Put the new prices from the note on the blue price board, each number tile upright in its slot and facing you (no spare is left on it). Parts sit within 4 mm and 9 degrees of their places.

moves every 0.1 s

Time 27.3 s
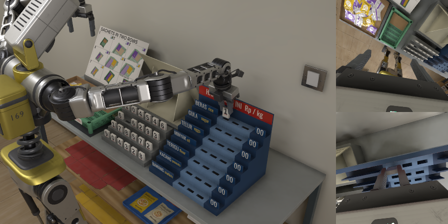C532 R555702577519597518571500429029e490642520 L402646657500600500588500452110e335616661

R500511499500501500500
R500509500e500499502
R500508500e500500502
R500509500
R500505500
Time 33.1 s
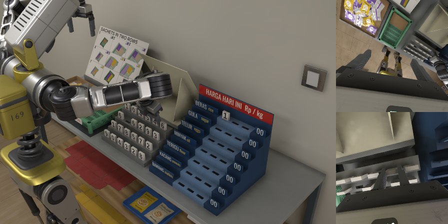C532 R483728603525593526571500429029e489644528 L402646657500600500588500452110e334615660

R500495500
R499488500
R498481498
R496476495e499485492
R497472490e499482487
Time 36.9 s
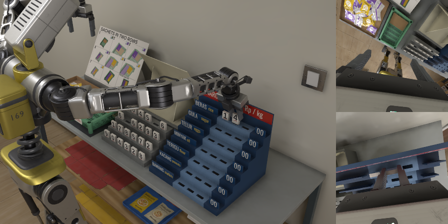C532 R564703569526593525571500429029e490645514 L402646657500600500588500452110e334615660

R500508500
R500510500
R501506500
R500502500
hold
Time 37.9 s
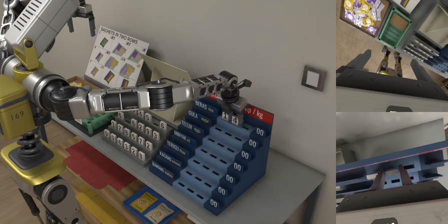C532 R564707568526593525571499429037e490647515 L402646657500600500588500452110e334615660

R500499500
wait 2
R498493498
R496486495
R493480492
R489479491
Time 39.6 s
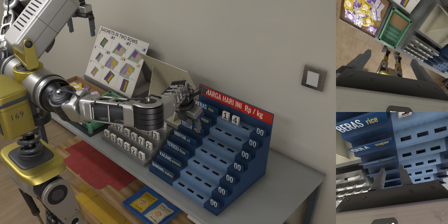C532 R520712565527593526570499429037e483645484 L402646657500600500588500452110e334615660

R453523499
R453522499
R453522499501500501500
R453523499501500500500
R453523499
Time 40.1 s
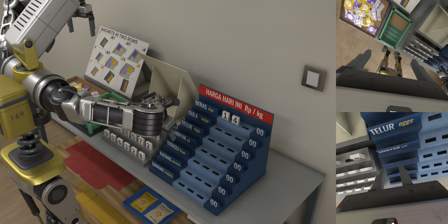C532 R495724566528592528570500429037e482649483 L402646657500600500588500452110e334615660

R453523499e505514511 Le500500500
R454522499501500500500e506515514
R455522499
R462522502
R471522504
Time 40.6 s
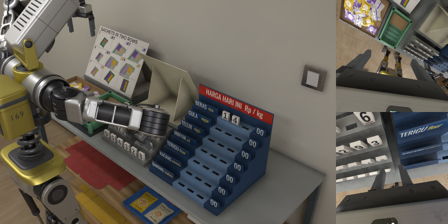C532 R471736567529591528570500429037e487657493 L402646657500600500588500452110e334615660

R482520505
R490516506
R496511504
R499506502
R500503501501499500500
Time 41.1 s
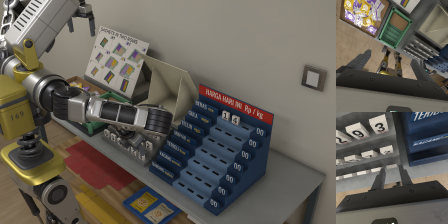C532 R466744569529591528570500429037e488662501 L402646657500600500588500452110e334615660

hold
R500500500500500500500
hold
R500501501
R502507502
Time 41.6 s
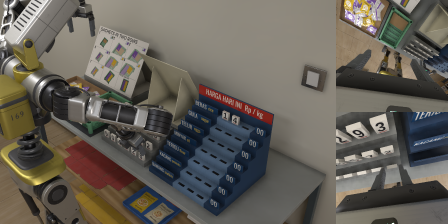C532 R466744569529591529571501429037e488662501 L402646657500600500588500452110e334615660

R504513504499500500500
R505515505
R503513504
R502508502e500502506
R501503501
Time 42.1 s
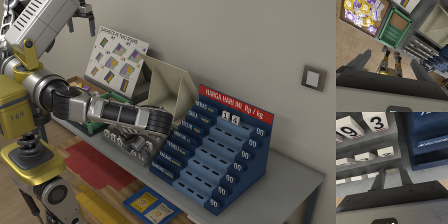C532 R468751571529592528571500429037e488665504 L402646657500600500588500452110e334615660

hold
R500500500
R500500500500500500485
hold
R500501500
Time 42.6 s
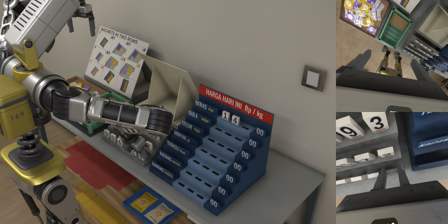C532 R468751571529591528571500429029e489665505 L402646657500600500588500452110e334615660

hold
hold
R500501500500500500490
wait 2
R500495500
R500489500
R498481498
R496476495
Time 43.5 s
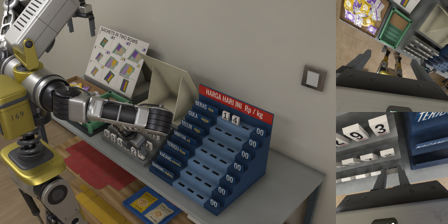C532 R467745571529592528571500429029e489663503 L402646657500600500588500452110e334615660

R497471492
R502469490e498482479
R513467490e495479471
R525468491
R537473494
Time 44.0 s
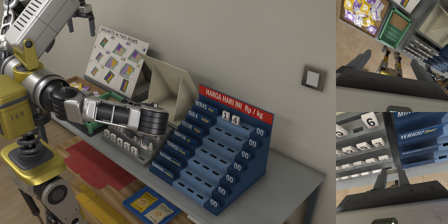C532 R474728565528592529571500429029e485654489 L402646657500600500588500452110e334615660

R545478496
R549480498
R550480498
R550480497
R550480497500500499500
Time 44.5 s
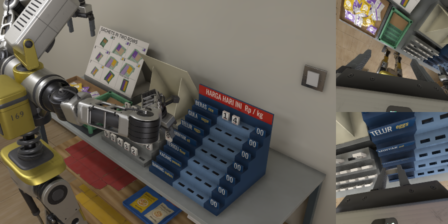C532 R500717563528592528571500429029e479651477 L402646657500600500588500452110e334615660

R549481498
R549481498
R550480497
R550480497e504492509
R549480497e506490513
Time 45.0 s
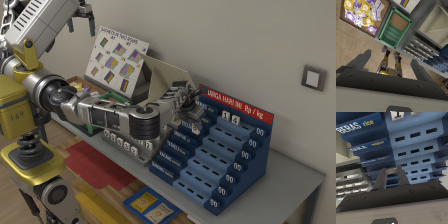C532 R526707560528592529571500429029e480649479 L402646657500600500588500452110e334615660

R549480497
R549481497
R549481497
R549480497
R549481498
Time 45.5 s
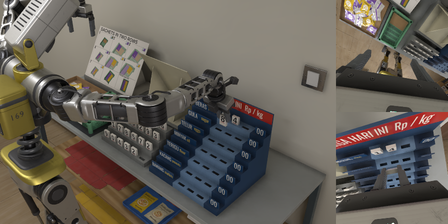C532 R552696558528592529571500430029e485645489 L402646657500600500588500452110e334615660

R547488501
R544495505
R535503507
R525508507
R515510505
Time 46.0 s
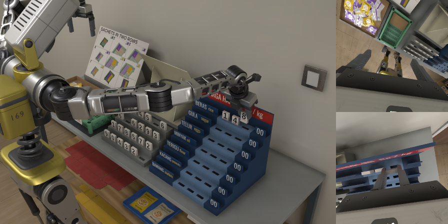C532 R571696560528592529571500430029e490646511 L402646657500600500588500452110e334615660

R507509503
R503506501
R501504500
R500502500
hold
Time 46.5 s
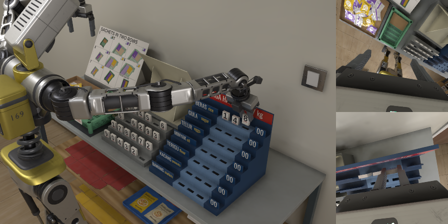C532 R572699560529591529571500429029e490648515 L402646657500600500588500452110e334615660

hold
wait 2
R500506500
R500511500
R500512500
R500510500
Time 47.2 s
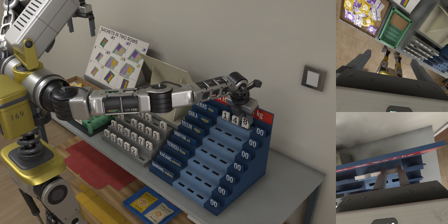C532 R572703560529592528571500429029e490649515 L402646657500600500588500452110e334615660

R500509500
R500508500
R501507500
R501505500
hold
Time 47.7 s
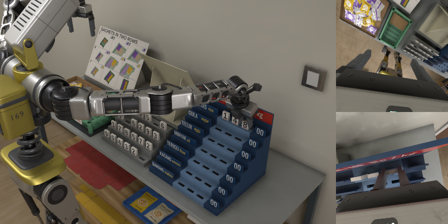C532 R572706560529591529571500429029e490651515 L402646657500600500588500452110e334615660

hold
hold
R500502500500500500514
R500502500500500500508
hold
hold
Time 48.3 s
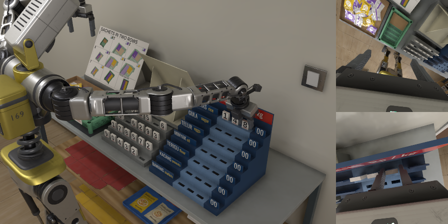C532 R572706560529591529571500429037e490652515 L402646657500600500588500452110e334615660

hold
hold
R498493498
R495486496e500486488
R493479493e499483482
R489477493e498488477
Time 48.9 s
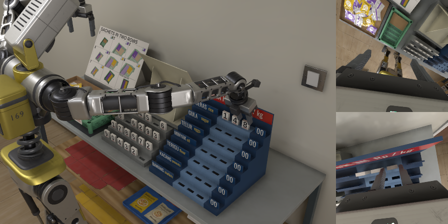C532 R570700558529591529571500429037e490647510 L402646657500600500588500452110e334615660

R480480498e497490472
R471486505e496489472
R462495515499500501500
R456504523
R453509527499500502500
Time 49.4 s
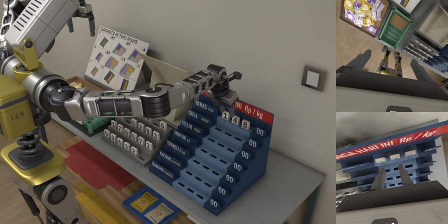C532 R551696566528592528570500429037e487643498 L402646657500600500588500452110e334615660

R453509527499500502500
R453508527499500502500e500494503
R452509527
R452509527499500501500
R453509527498500502500
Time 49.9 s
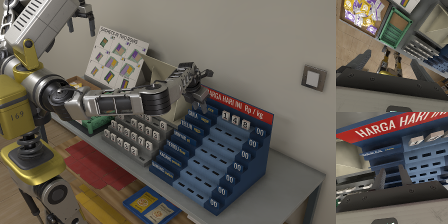C532 R527701581527593526570500429037e487641499 L402646657500600500588500452110e334615660

R453509527
R453509527498499502500e502495522
R453509526e501493526
R452508526499500502500
R452509526499500502500
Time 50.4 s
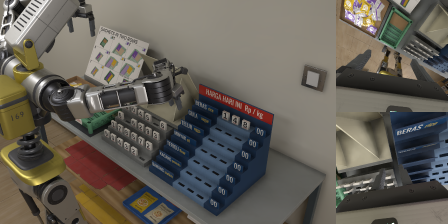C532 R502706596524594523570500429037e489639511 L402646657500600500588500452110e334615660

R453509527499500502500
R453509527498500502500e496496538
R453508527e493496541
R453508526499500501500e491498540
R453509526499500502500e488501542
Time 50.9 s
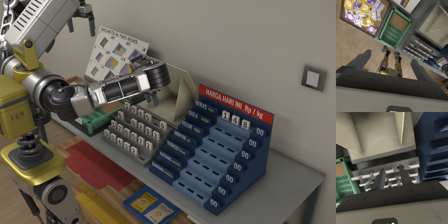C532 R477710612522595520570499429037e487638532 L402646657500600500588500452110e334615660

R453508527e485502543
R453509527499499501500e482504543
R453509526499499501500e479505542
R455509526499500501500e477506540
R462510525499500501500e478508534
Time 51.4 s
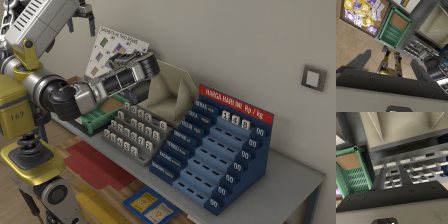C532 R453715627520596518570499429037e478639555 L402646657500600500588500452110e334615660

R472512523e480510528
R483513518500500501500
R491512514
R497509509
R499505505
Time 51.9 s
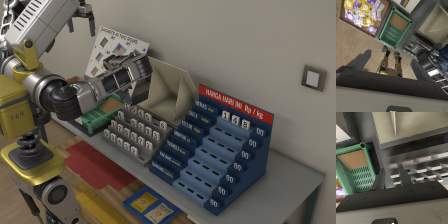C532 R447721635519597518570500429037e471645566 L402646657500600500588500452110e334615660

hold
hold
hold
R502508502
R504515503500499501500
R504517503
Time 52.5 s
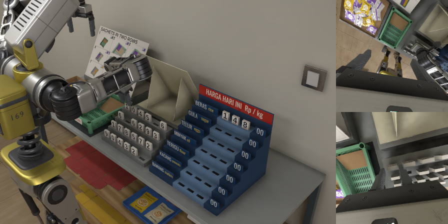C532 R448724636518597518571500429037e471647567 L402646657500600500588500452110e334615660

R503513502500500500500
R501508502
R500504501
hold
hold
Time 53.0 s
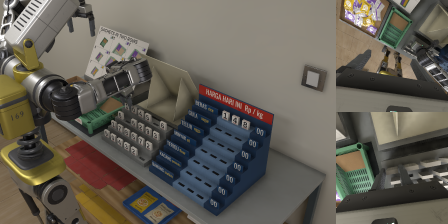C532 R448728637518597518571500429037e470650567 L402646657500600500588500452110e334615660

R500500500500500500485
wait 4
R500500500500500500490
hold
hold
R500495500
R500489499
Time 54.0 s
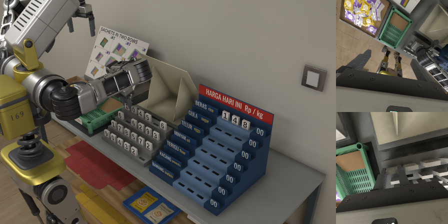C532 R448728637518597518571500429029e470650567 L402646657500600500588500452110e334615660

R498481497
R496476495e502483496
R497472490e505480492
R501471484e509481487
R511473479e515481478
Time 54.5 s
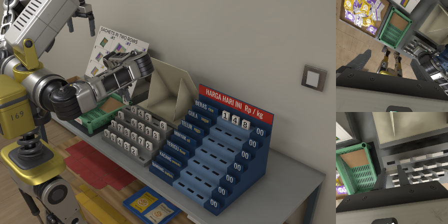C532 R447715633518597518571500429029e473641563 L402646657500600500588500452110e334615660

R523477475e519484471
R536485472e523490464
R544491471e524495459
R548495470e522498457
R548495470e519500456
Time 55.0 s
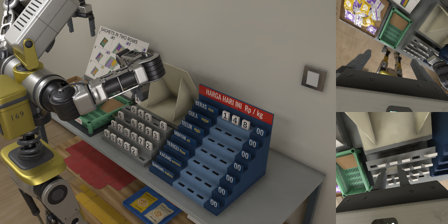C532 R466707617518597518571500429029e484636543 L402646657500600500588500452110e334615660

R548494471e515501457
R549494471e512501457
R549495471e509502459
R548495470e506502461
R548495470
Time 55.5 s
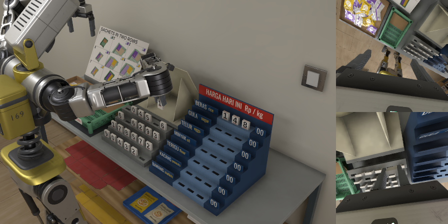C532 R491704600518597518571500430029e489637519 L402646657500600500588500452110e334615660

R548494471
R548495471
R548495470
R549494470
R548494471e498503481
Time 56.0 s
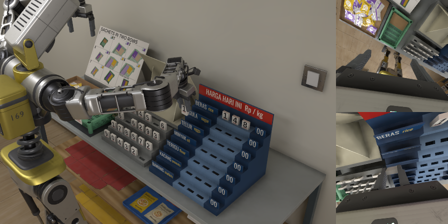C532 R516701583518597518571501430029e488641503 L402646657500600500588500452110e334615660

R548495471e498501486
R548495472e499501492
R545500478
R541506486
R532510494
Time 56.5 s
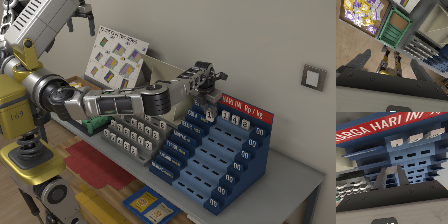C532 R540701569517597518571501429029e488643501 L402646657500600500588500452110e334615660

R523512500
R514512502
R507510502
R502507501
R500504501
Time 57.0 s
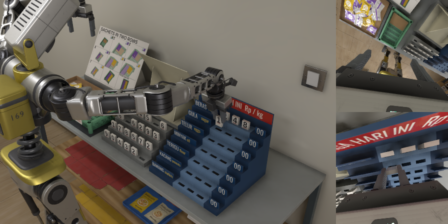C532 R547706569518597518571500429029e489645506 L402646657500600500588500452110e334615660

hold
hold
hold
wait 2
R499505500500500499500
R499510500
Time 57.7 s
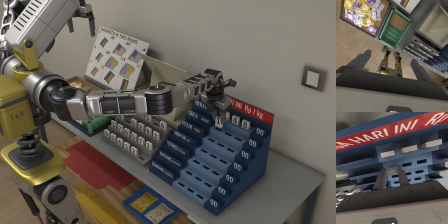C532 R547708569519597518571500430029e489646505 L402646657500600500588500452110e334615660

R500511499
R500509500
R500509500
R500508500
R500506500
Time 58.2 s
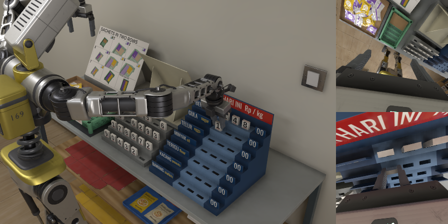C532 R547713569519597518571500429029e489648506 L402646657500600500588500452110e334615660

R500505501
hold
hold
hold
R500501500500500500515
R500501500500500500508
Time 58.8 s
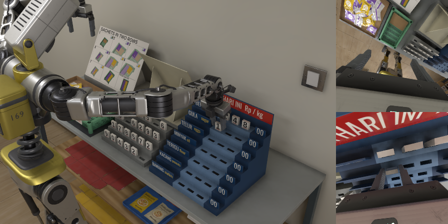C532 R547714569519597518571500429044e490648506 L402646657500600500588500452110e334615660

hold
hold
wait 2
R498494498
R496486495
R493480493e497488487
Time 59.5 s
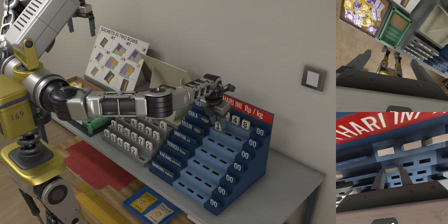C532 R546711568519597518571500429037e489647504 L402646657500600500588500452110e334615660

R489478492
R479482494
R470489497
R460502502
R454514507
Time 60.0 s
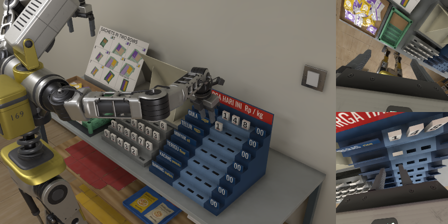C532 R533704567519596518571499429037e487644495 L402646657500600500588500452110e334615660

R451520509
R450520510
R450520509500500501500e500501499
R450520509e501499504
R450519510
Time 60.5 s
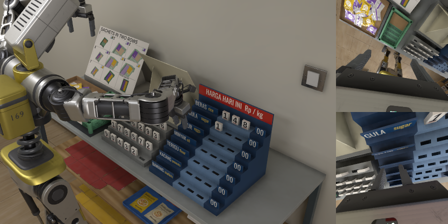C532 R506715573519597518571499429037e486645493 L402646657500600500588500452110e334615660

R450519510
R450520509
R451520509
R451519509
R452519509
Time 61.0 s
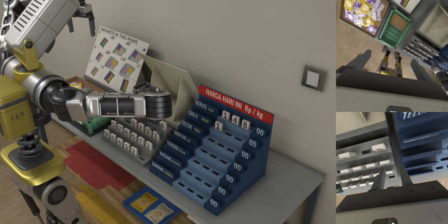C532 R480725579519597518571499429037e489648504 L402646657500600500588500452110e334616660

R459519510e503508533
R470519511e501509532
R481518510500500501500e500509524
R490515509e500508517
R496509506
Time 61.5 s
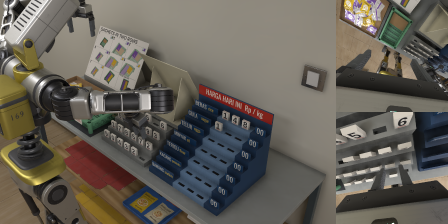C532 R466735585518597518571500429037e490653519 L402646657500600500588500452110e334615660

R498505503
R499503501
hold
hold
hold
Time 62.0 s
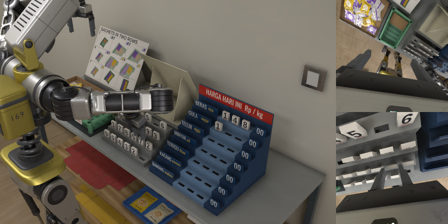C532 R465736586518597518571500429037e490654520 L402646657500600500588500452110e334615660

R502507502501500500500
R504514504
R504516503
R502513502
R501508502
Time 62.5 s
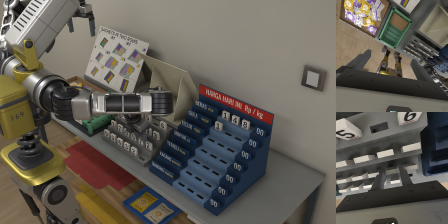C532 R467743587518597519571500429037e490657521 L402646657500600500588500452110e334615660

R500504501
hold
hold
R501500500500500500485
hold
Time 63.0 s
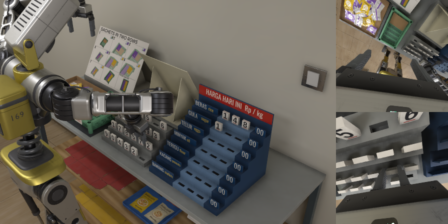C532 R467743587518597519571500429029e490658522 L402646657500600500588500452110e334615660

hold
R500500500
hold
R500500500500500500490
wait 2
R500495500
R499489500
R497481497
R496476494e501485494
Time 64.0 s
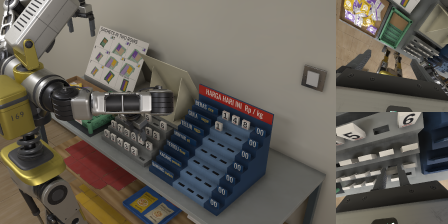C532 R466737587518597519571501429029e490656520 L402646657500600500588500452110e334615660

R498472491
R502470488
R513468486
R525470486
R536477487
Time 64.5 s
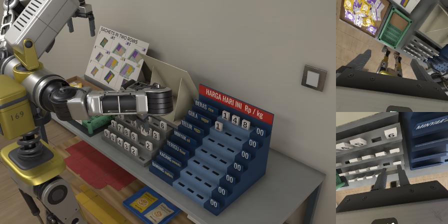C532 R473721580518597519571501429029e490647508 L402646657500600500588500452110e334615660

R543483488
R546486489e494495472
R547487489e494495476
R547487489
R547487489
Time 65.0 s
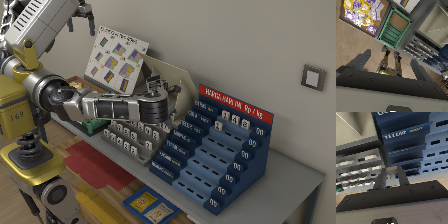C532 R497714572518597519571501429029e486645492 L402646657500600500588500452110e334615660

R546487488
R546486489
R546486489
R547486489
R547487488
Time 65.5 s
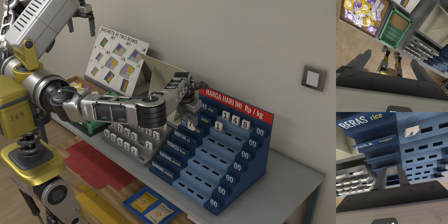C532 R522707565517597519571501429029e485645488 L402646657500600500588500452110e334615660

R546487489e501494505
R546486489
R546487490
R545493493
R542499499
